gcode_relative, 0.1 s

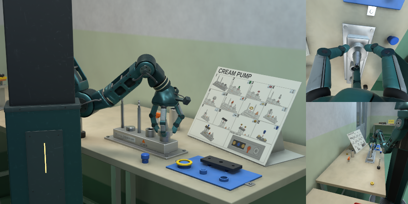R -105 -413 932, 1 0 -100, -14 99 0, 45, tips 0 -30 152, 26 15 152, -28 16 152. Base. Camera -1693 -35 1397, 96 -20 -22, -21 -98 0

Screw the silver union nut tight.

G91 G1 X0.0 Y0.0 Z0.0 A0.0 B0.0 C0.0 S30.5
